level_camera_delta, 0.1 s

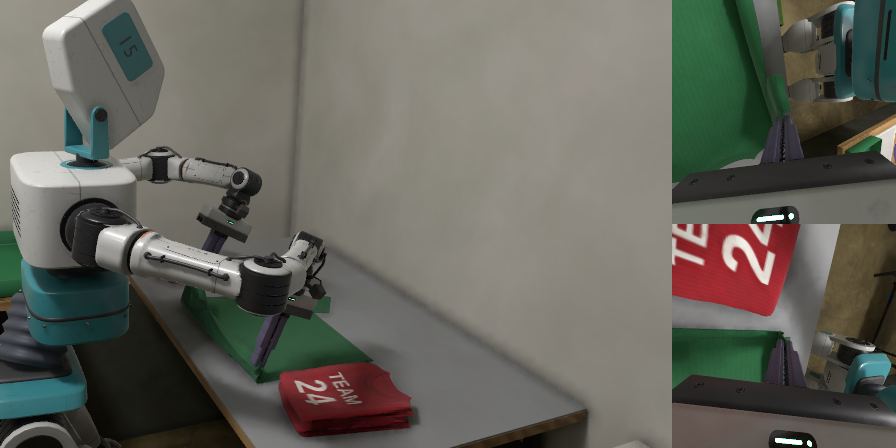R -112 678 1332, -33 93 -18, -81 -38 -45, 3. L -300 605 1635, -40 89 -22, -77 -46 -44, 3. Base. Camera 725, 2 27 96, 100 -8 0

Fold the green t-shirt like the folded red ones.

R505499503497500505499 L516499509500500501498
